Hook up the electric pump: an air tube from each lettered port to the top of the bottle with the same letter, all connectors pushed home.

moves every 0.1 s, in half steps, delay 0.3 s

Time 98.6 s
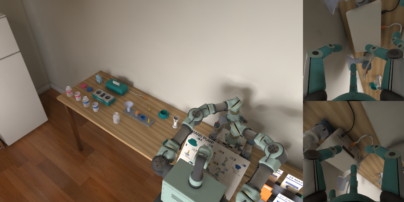C541 R643825503507598519404502527062t500461642i534520641m466520642e664747429 L654806538523596516465524409063t500540642i534480642m466480642e573759505

R550380457500498500500i496498499m504498499 L414422536498496499500i496502500m504502500
R550396453496486498500t500502500 L418442531495480497500t500497499i497502499
R547418449495470496500t500499502i490494496m510495496 L431462518487456494500t500504502i494504497m506503497
R547440440494450490500t500501500i499499500m501499500 L446480501480424490500t500498500i499501500m501501500
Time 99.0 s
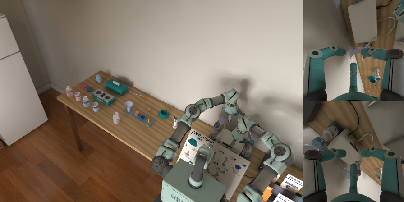C541 R650807498507598520404502527039t500473633i524514633m475514633e665738421 L645791541523596517465524409040t500527633i525486633m475486633e568750506

R550454433493434488500t500502499 L456492490475398488500
R550468429490424484500 L462498482472382484500
R550474429490420484500 L466504479472376484500
R547482432490420484500 L469508481472374484500
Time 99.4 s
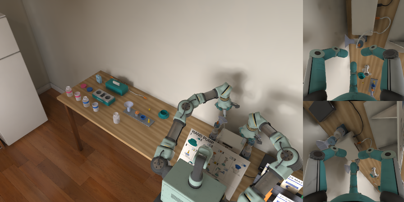C541 R658793490507598519401505509031t500473634i519511631m481511631e667731410 L634785545522596516493517402034t500527633i521488632m479488632e558746509

R548484434489420486500 L473512482469374485500
R547492436489420486500 L476516486471372486500
R548494439488420488500 L478518485471372486500
R549500441490422488500 L479522488473372487500e492526516
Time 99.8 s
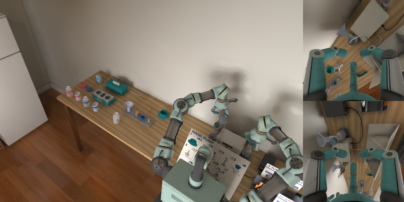C541 R666789478507598517408513464033t500475633i521512632m478512632e671730399 L628786542520597515560500420034t500525633i522488633m479488633e551745512

R550502444490422488500 L482522491474372485500
R550506447490424488500 L483526494476372486500
R550512448490426488500 L485528499477374489500
R545514457491436491500 L488526503478388489500
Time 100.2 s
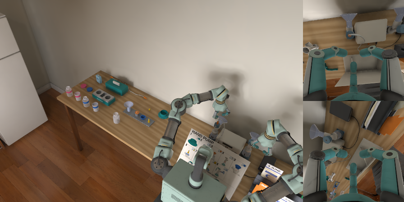C541 R675789468507599514434515426033t500475633i521512632m478512632e675731390 L625789540517598513597485483034t500525633i522488633m479488633e548747514

R539514466492446494500 L491524505482406491500
R529512476495460496500 L493518505487430494500
R521510484497472496500 L495514506491450496500
R512506490499484497500 L496506505495470497500
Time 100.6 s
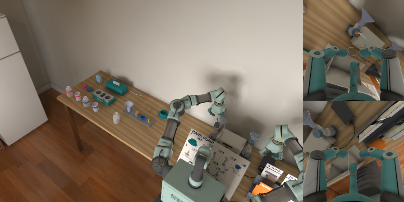C541 R683791459507599512470513405033t500475633i521512632m478512632e679733382 L623794540515598512584481551034t500525633i522488633m479488633e546751517

hold
L496498500
hold
L496498498
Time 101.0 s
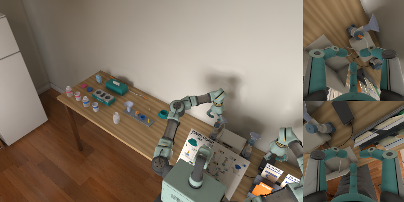C541 R687793457507599511486512402033t500475633i521512632m478512632e681735379 L623797541514598511565482574034t500525633i522488633m479488633e546754518

hold
hold
R496496500 L498498499
hold
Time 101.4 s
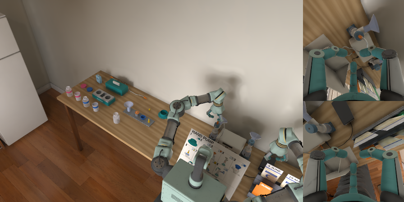C541 R687793457507599511487512402033t500475633i521512632m478512632e681735379 L622797541514598511564482574034t500525633i522488633m479488633e546754518

R495496502 L497498501
hold
hold
R498498499
